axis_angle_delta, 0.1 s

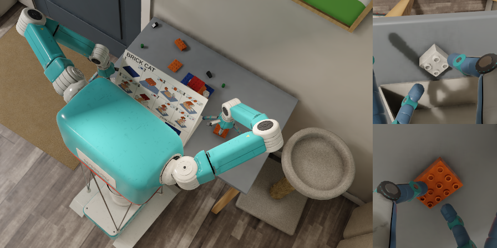R 433 -232 56, 0 0 -100, 97 26 0, 26, tips 0 -20 123, 95 0 109, 0 19 123, -96 0 109. L 284 330 48, 12 -11 -99, 64 77 0, 42, tips 0 28 123, 94 0 110, 0 -28 123, -96 0 108. Base. Camera -337 -390 1732, 37 16 -92, 62 -78 11

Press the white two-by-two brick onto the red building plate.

right position: 0.0 -0.1 0.0; gripper: 2.9; thumb: 0.0 -0.1 0.0; index: 0.0 0.0 0.0; middle: 0.0 0.2 0.1; ring: 0.0 0.0 0.0
left position: 0.0 0.0 0.0; gripper: 4.2; index: 0.2 0.0 -0.2; middle: 0.0 0.0 0.0; ring: 0.1 0.0 0.0
base: 0.0 0.0 0.0
